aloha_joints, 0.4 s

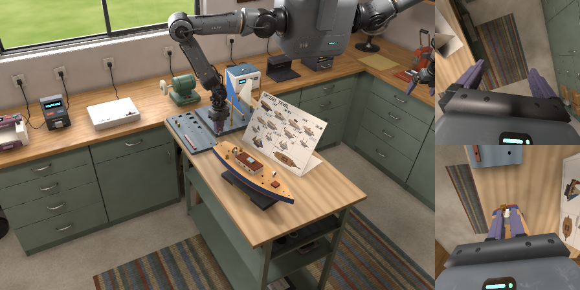R joints 5 96 -100 128 6 -32 64, 18 -424 198, 0 0 -100, -37 93 0, 16. L joints -23 130 0 128 -62 26 124, 266 428 459, -34 5 -94, 21 98 -3, 94. Torso joints 774. Base. Camera 1478 -717 1237, -78 15 -61, 19 98 0
[-0.409, 2.268, -0.002, 2.237, -1.084, 0.455, 2.164, 1.00, 0.094, 1.675, -1.748, 2.226, 0.096, -0.552, 1.119, 0.18, 0.774, 0.000, 0.000, 0.000]

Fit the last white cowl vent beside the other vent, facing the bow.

[-0.408, 2.268, -0.003, 2.237, -1.084, 0.455, 2.164, 1.00, 0.269, 1.648, -1.497, 2.320, -0.425, -0.630, 1.420, 0.00, 0.774, 0.000, 0.000, 0.000]
